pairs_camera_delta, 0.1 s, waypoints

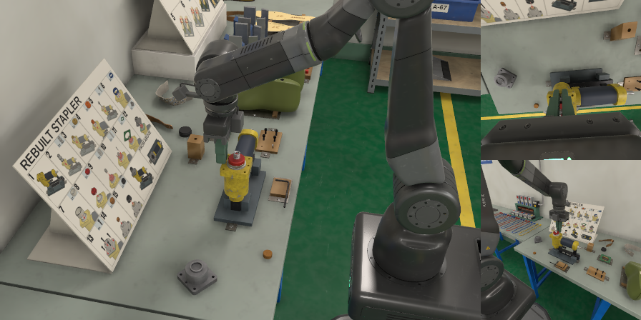R -40 -8 1151, 0 78 62, 21 -61 77, 4. Base. Camera 1673, 1 -78 -62

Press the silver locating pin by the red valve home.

position x=+1 y=-1 z=+0 rotation rx=+0.1 ry=+0.0 rz=+0.0 grip=+3 | base forward=+0 left=+0 turn_left=+0.0
